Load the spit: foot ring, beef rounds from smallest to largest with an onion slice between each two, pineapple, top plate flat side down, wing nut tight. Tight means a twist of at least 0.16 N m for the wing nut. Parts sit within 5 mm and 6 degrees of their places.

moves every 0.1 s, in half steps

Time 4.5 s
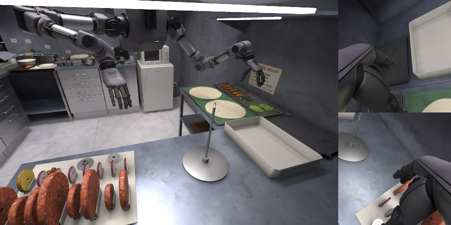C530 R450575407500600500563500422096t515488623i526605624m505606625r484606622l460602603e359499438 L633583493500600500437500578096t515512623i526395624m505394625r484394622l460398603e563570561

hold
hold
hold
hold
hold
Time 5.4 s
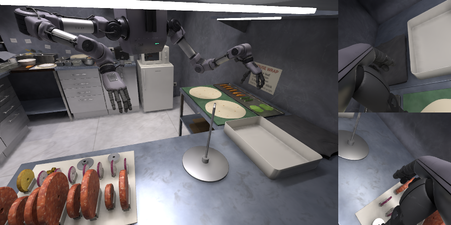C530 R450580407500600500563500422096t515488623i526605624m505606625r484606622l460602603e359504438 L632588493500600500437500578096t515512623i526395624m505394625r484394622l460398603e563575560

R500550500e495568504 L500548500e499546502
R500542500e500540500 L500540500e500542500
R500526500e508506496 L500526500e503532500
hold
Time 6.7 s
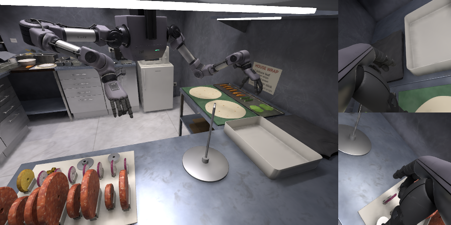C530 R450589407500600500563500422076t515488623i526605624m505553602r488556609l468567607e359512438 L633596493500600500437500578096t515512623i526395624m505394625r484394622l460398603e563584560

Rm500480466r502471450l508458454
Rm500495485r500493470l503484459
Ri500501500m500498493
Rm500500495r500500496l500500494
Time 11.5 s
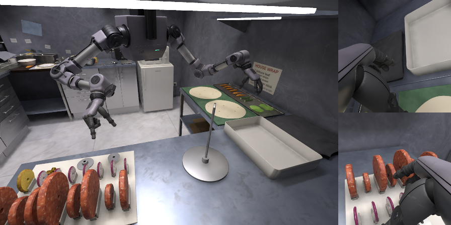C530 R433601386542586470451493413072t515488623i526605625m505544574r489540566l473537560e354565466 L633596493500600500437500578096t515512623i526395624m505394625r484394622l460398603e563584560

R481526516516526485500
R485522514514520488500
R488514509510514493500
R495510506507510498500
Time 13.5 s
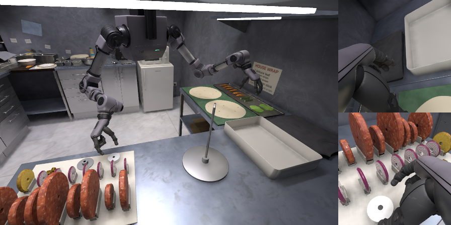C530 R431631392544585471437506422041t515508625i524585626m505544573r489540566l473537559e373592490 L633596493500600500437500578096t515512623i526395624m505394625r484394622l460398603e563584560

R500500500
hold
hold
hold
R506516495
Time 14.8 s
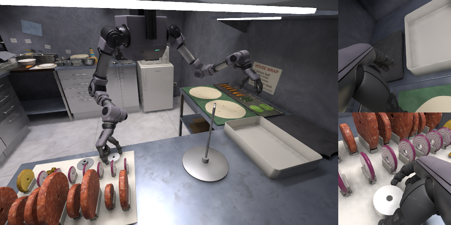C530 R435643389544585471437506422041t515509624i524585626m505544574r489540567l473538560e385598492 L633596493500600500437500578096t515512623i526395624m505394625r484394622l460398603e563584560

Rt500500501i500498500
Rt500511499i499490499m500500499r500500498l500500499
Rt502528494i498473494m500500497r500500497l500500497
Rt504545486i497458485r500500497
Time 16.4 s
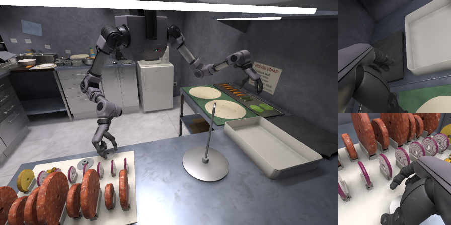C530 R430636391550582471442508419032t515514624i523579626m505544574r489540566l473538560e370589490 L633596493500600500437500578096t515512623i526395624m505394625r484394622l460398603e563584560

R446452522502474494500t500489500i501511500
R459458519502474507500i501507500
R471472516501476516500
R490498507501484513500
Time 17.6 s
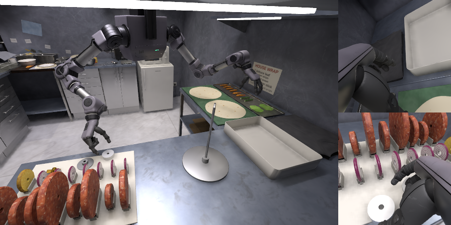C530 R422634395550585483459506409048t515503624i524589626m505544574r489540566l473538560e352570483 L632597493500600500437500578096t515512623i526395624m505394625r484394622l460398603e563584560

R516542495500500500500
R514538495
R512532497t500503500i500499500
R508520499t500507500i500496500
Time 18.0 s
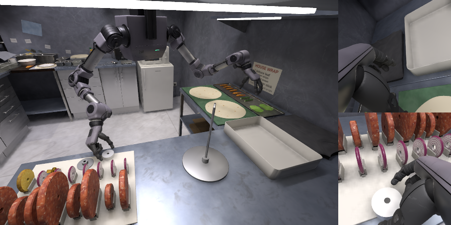C530 R425641394550585483460506409047t515504624i524589626m505544574r489540566l473538560e361582489 L633596493500600500437500578096t515512623i526395624m505394625r484394622l460398603e563584560

R504510498t500510500i499492500
Rt500511500i499490500
R500502500t500501500i500499500
Rt500505500i500496500m500500499r500500499l500500499
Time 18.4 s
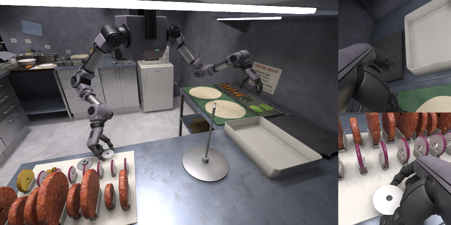C530 R426643394550585483460506409034t515513624i524581626m505544574r489540566l473538560e363584489 L632596493500600500437500578096t515512623i526395624m505394625r484394622l460398603e563584560

R500500500t501513499i499487498m500500497r500500497l500500497
Rt501523497i498477496
Rm500500497r500500497
R500496500t502524495i498477495m500500497r500500497l500500498
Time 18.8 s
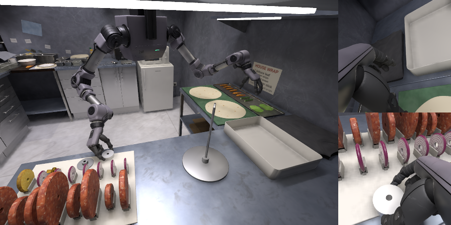C530 R426643394550585483460506409030t513516624i523579626m505544571r489540563l473538557e363584489 L633596493500600500437500578096t515512623i526395624m505394625r484394622l460398603e563584560

R500484500t504524495m500500497l500500498
R503470500i498477495m500500497r500500497l500500498
R512448497500498500500m500500497l500500498
R529428494498494499500t506523495m500500497r500501497l500501498
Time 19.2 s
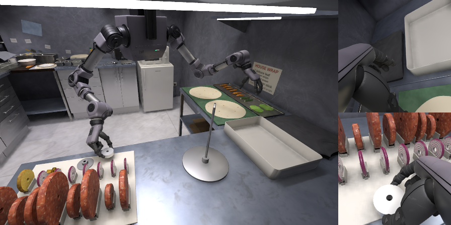C530 R427637394550585483460506409029t512517624i523579626m505544567r489540560l473538554e360581487 L633596493500600500437500578096t515512623i526395624m505394625r484394622l460398603e563584560

R557422487497488498500
R579430481498482496500m500500497r500501498l500501498
R591434480498480496500
R593434479498480496500m500501498r500501499l500501498
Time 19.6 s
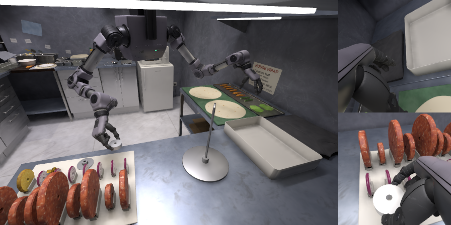C530 R441622391554584488470505405030t514517624i523579626m505544564r488541557l473539552e365584480 L633596493500600500437500578096t515512623i526395624m505394625r484394622l460398603e563584560

R591434480500480497500
R593434479500478497500
R591434480500478497500
R591434480501478498500
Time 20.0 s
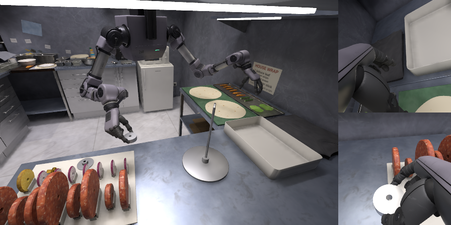C530 R460608387556582496485505401030t514517624i523579626m505545563r488542557l472540551e384594473 L633596493500600500437500578096t515512623i526395624m505394625r484394622l460398603e563584560

R590434479503476500500
R591436478503476500500
R591434478502474501500
R590436479502474501500
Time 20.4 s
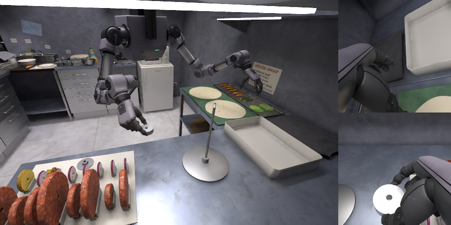C530 R479595383556583507503507400030t514517624i523579626m505545563r488542557l472540551e410597462 L633596493500600500437500578096t515512623i526395624m505394625r484394622l460398603e563584560

R593432479503472502500
R593432479503470502500
R593434479500470503500
R591436480500470503500
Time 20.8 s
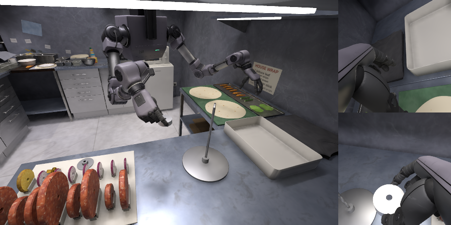C530 R499581379552583520524509403030t514517624i523579626m505545563r488542557l472540551e435589450 L633596493500600500437500578096t515512623i526395624m505394625r484394622l460398603e563584560

R591434480499470502500
R593432479497470500500
R593434479497470500500
R593436482496470499500
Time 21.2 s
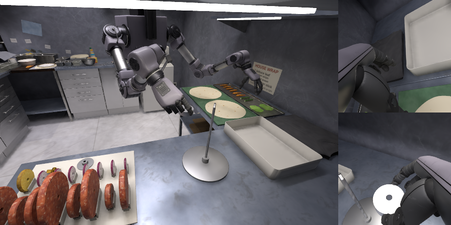C530 R518567375545584530545508411030t514517624i523579626m505545563r488542557l472540551e455573441 L632597493500600500437500578096t515512623i526395624m505394625r484394622l460398603e563584560

R587446487496474499500t506523495r500501499l500501500
R580458496496478499500
R560480509496488499500
R539500518497496500500
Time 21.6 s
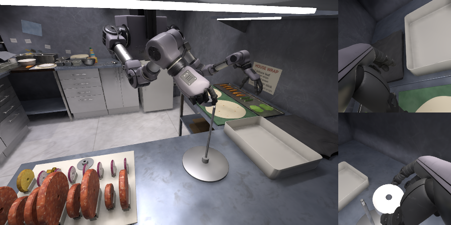C530 R534558375540585535559506419030t515516624i523579626m505545563r488543556l472541551e467559438 L633596493500600500437500578096t515512623i526395624m505394625r484394622l460398603e563584560

R518508516500500500500
hold
hold
hold
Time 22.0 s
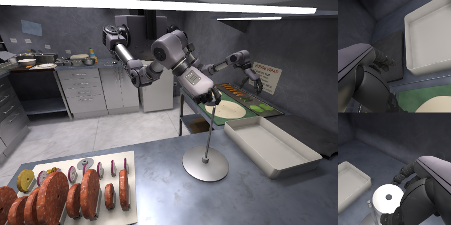C530 R536559377539585535559506419030t515516624i523579626m505545563r488543556l472541551e468560440 L632596493500600500437500578096t515512623i526395624m505394625r484394622l460398603e563584560

R510502507
R520504517
R531506528501500498500
R537506534
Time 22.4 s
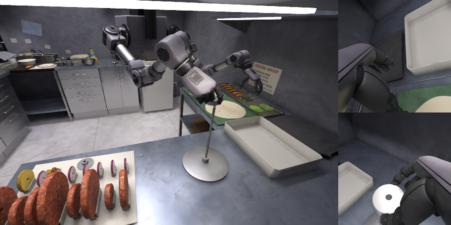C530 R540560380540585535559506419030t515516624i523579626m505545563r488543556l472541551e471561443 L633596493500600500437500578096t515512623i526395624m505394625r484394622l460398603e563584560

R528514526
R517522515
R504524505
R502524501
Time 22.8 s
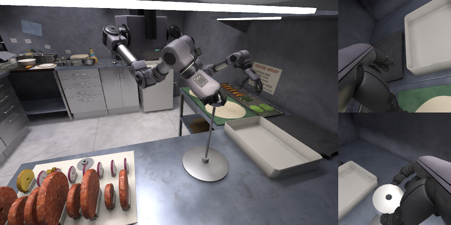C530 R544564384540585535559506419030t516516624i523579626m505545563r488543556l472541551e473563446 L632596493500600500437500578096t515512623i526395624m505394625r484394622l460398603e563584560

R502528501t503523495
R500536500
R500552500
R498568499
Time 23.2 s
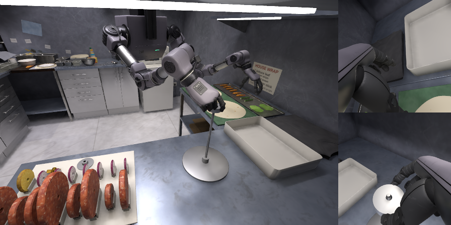C530 R544572384540585535559506419030t515516624i523579626m505545563r488543556l472541551e472566448 L632596493500600500437500578096t515512623i526395624m505394625r484394622l460398603e563584560

R500590500
R500604500
R500612500
R497614500
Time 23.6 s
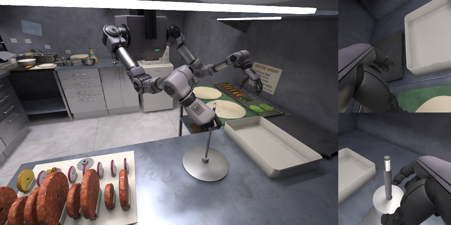C530 R544593384540584536559506419030t514516624i523579626m505545563r488543556l472541551e468574452 L633596493500600500437500578096t515512623i526395624m505394625r484394622l460398603e563584560

R498614499
R500612500
R500612500
R499608502
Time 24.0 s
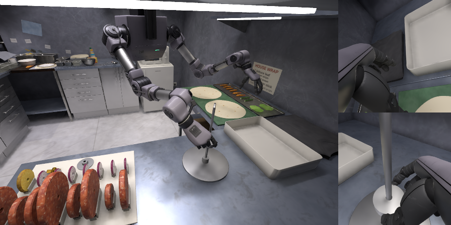C530 R544617384540584536559506420030t514516624i523579626m505545563r488543556l472541551e465577454 L633596493500600500437500578096t515512623i526395624m505394625r484394622l460398603e563584560

R498590499
R500570497
R500546497
R500532500
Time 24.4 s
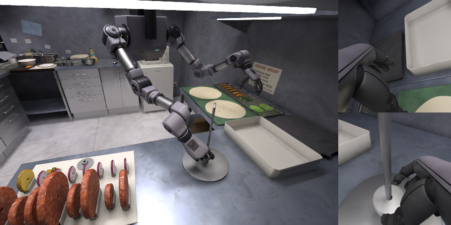C530 R544633384540584536559506419030t514516624i523579626m505545563r488543556l472541551e465576452 L633596493500600500437500578096t515512623i526395624m505394625r484394622l460398603e563584560

hold
R500502500
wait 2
Rt502512498i499488498
R500504500t499500500i500499500
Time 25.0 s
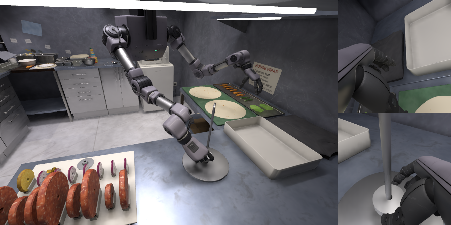C530 R544634384540584535559506419031t515516624i523579626m505545563r488543556l472541551e466576452 L633596493500600500437500578096t515512623i526395624m505394625r484394622l460398603e563584560

Rt500499500i500501500
hold
Rt501500500i500501500
Rt500499500i500501500
Rt500495500i500505500m500500501
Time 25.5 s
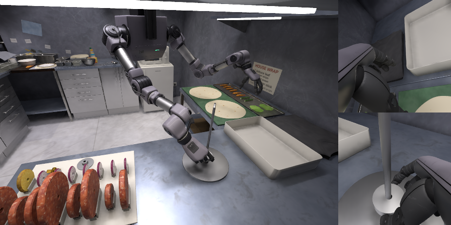C530 R544635384540584535559506419034t515514624i524581626m505545563r488543556l472541551e466575452 L633596493500600500437500578096t515512623i526395624m505394625r484394622l460398603e563584560

Rt500490500i501508500m500499505r500498505l500498504
Rt500490500i501509500m500500506r500499505l500499504
Ri500505500m500500506r500499505l500499504
Ri500501500m500500506r500499505l500499504
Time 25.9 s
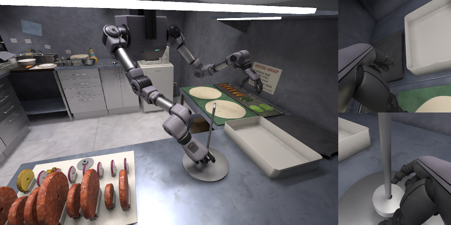C530 R544635384540584535559506419049t515504624i524590626m505544569r488542561l473539555e466575452 L633596493500600500437500578096t515512623i526395624m505394625r484394622l460398603e563584560

Rm500499505r500499505l500499504
Rr500499504l500499503
Rm500500502l500499502
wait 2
R498500499
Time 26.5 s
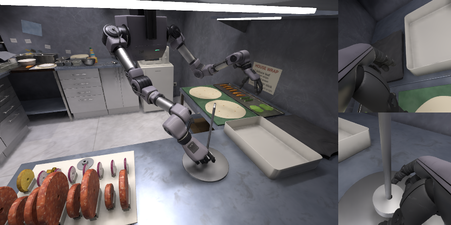C530 R544635384540584535559506419049t515503624i524590626m505544574r489540566l473537559e466575452 L633596493500600500437500578096t515512623i526395624m505394625r484394622l460398603e563584560

R495498496
R487496488
R475492479t500501500i500499500
R463488470502502501500t501505500i500495500m500500499
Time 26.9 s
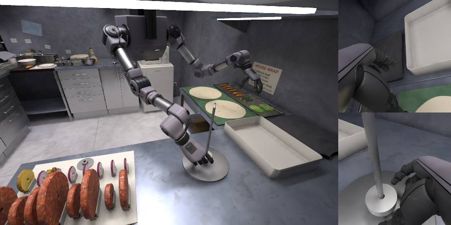C530 R540634381540585535559506419048t515503624i524589626m505544574r489540566l473537559e464575450 L633596493500600500437500578096t515512623i526395624m505394625r484394622l460398603e563584560

R453486466502504501500t500502500i500499500m500499500
R444482471504512505500t500504500i500497500m500500501
R436482483508520509500t500505500i500495500m500500501
R429482495511528513500t500509500i499491500
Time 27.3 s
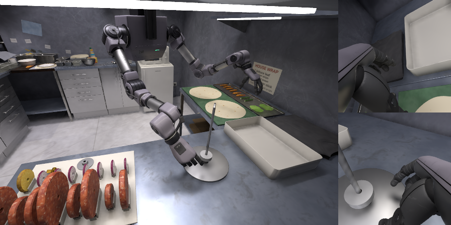C530 R528630376540585535549512414039t515509624i524584626m505543575r489540566l473537559e457580450 L633596493500600500437500578096t515512623i526395624m505394625r484394622l460398603e563584560

R426482500512532514500t500510500i499490500
R426480500513534517500t500510500i499489500
R428482499511536516500t500508500i500495500
R432480497509536514500t500507500i499495500
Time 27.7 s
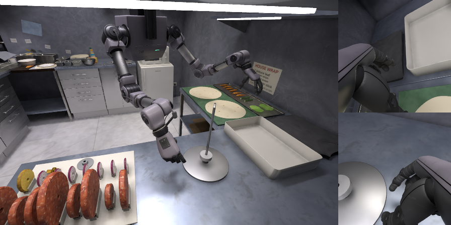C530 R513626375540587531524523406023t515520624i523573626m505543575r489540566l473537559e450587455 L633596493500600500437500578096t515512623i526395624m505394625r484394622l460398603e563584560

R432484497508536513500t500506500i500495500
R435482494506538512500t500502500i500495500
R439484492505538514500i500498500
R440484491503538512500t501511498i499488497m500500498r500500499l500500499
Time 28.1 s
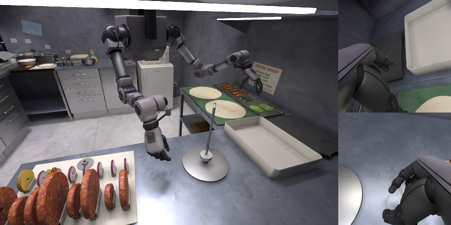C530 R499622374539589524496527404017t515524624i522568626m505543575r489540566l473537559e445591458 L632596493500600500437500578096t515512623i526395624m505394625r484394622l460398603e563584560

R441484489502538511500t500501500i500499500m500500499r500500501l500501500
R441484489499538512500t500503499i500496499r500500501l500501500
R445484487499538512500t499496501i500505501m500500501r500500501l500500501
R446484485498540509500
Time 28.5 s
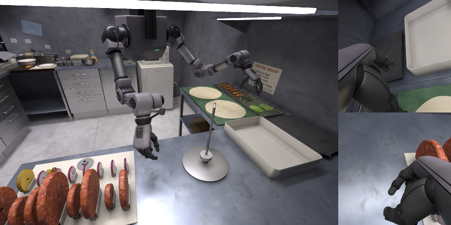C530 R487619371538592512467526409012t515527624i522565625m505543574r489540566l473538560e441593458 L633596493500600500437500578096t515512623i526395624m505394625r484394622l460398603e563584560

R446484482497538508500t500498501
R444486481494538508500
R447486481494538508500
R448484479492538507500
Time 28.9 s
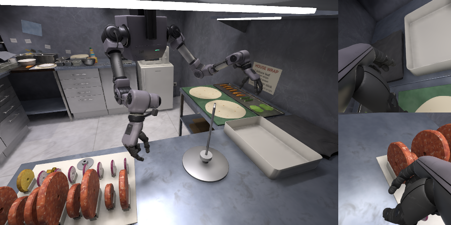C530 R476616367535594498442520421014t515525625i522567625m505543574r489540566l473538560e439593457 L633596493500600500437500578096t515512623i526395624m505394625r484394622l460398603e563584560

R448484476492538507500
R445484474491540506500
R447484474491540506500
R447484471489538504500
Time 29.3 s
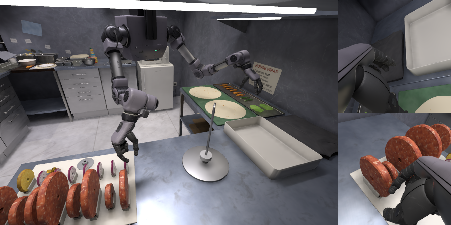C530 R464613361529594483421513440014t515526625i522567625m505543574r489540566l473538560e437592455 L632596493500600500437500578096t515512623i526395624m505394625r484394622l460398603e563584560

R447484468489538504500
R445484467489538504500
R445484467488538503500
R448486466488536503500
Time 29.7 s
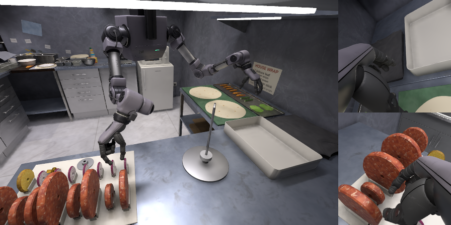C530 R452609353520593468407507463014t515526625i522567625m505543574r489540566l473538560e434589450 L633596493500600500437500578096t515512623i526395624m505394625r484394622l460398603e563584560

R452494467488534503500
R471510471492522501500
R490524480497510500500
R499520492
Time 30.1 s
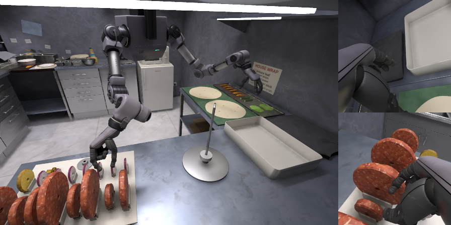C530 R447612348514591462403505476014t515526625i522567625m505543574r489540566l473538560e434586446 L633596493500600500437500578096t515512623i526395624m505394625r484394622l460398603e563584560

R500508497
hold
hold
R503516492
R503534485
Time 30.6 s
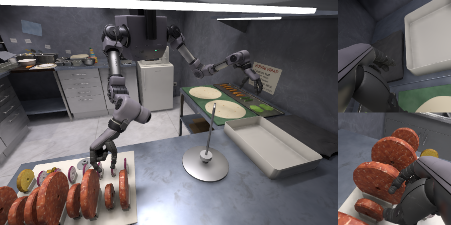C530 R447613347514591462403505476014t515526625i522567625m505543574r489540566l473538560e434586446 L632596493500600500437500578096t515512623i526395624m505394625r484394622l460398603e563584560

R506542482499500502500
R506546482
R506544482
R503540482
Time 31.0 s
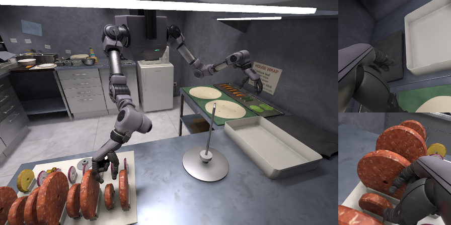C530 R448622343514591461403504476014t515526625i522567625m505543574r489540566l473538560e437584444 L633596493500600500437500578096t515512623i526395624m505394625r484394622l460398603e563584560

R503538482
R503536485t500503500i500499500
R503524490t500506500i500496500
R501512496t500506500
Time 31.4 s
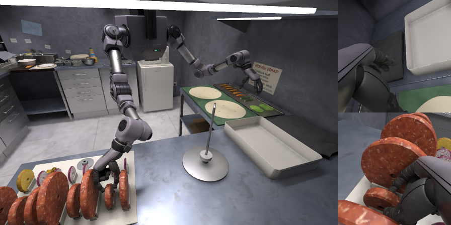C530 R449630340514591461403504476011t515528625i522565625m505543574r489540566l473538560e440581442 L633596493500600500437500578096t515512623i526395624m505394625r484394622l460398603e563584560

Rt500505500i500496500
Rt500500499i500498500
Rt500506498i499495498m500500499r500500499l500500499
Rt501512496i499489496m500500497r500500497l500500497
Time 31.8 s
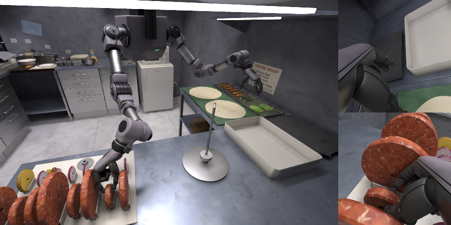C530 R449630340514591461403504476007t515531624i522563625m505543574r489540566l473538560e440581442 L633596493500600500437500578096t515512623i526395624m505394625r484394622l460398603e563584560

Rt502518494i499485494
Rt502516495m500500497r500500497l500500497
R500496500i499485495m500500497r500500497l500500498
R500484500m500500497r500500497l500500498
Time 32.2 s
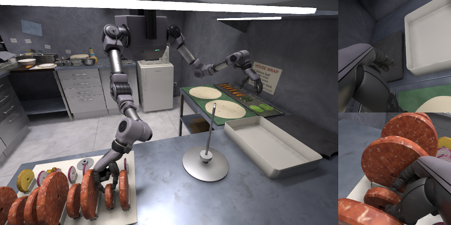C530 R449630340514591461403504476005t515532624i522562625m505544570r489540562l473538556e440581442 L633596493500600500437500578096t515512623i526395624m505394625r484394622l460398603e563584560

R499466502m500500497r500500497l500500498
R496438512m500500497r500500497l500500498
R494414525
R491402536m500500497r500501497l500501498
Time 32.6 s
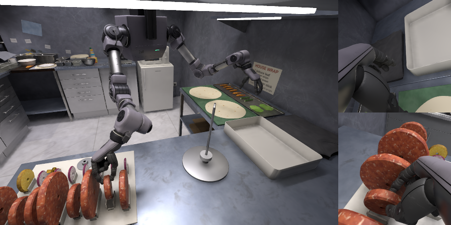C530 R448618342514591461403504476005t513533624i522562625m505544567r489540559l473538554e437583444 L633596493500600500437500578096t515512623i526395624m505394625r484394622l460398603e563584560

R491398543
R492396544501500498500
R498400540501500496500t505515495m500501498r500501499l500501499
R513412529503498490500
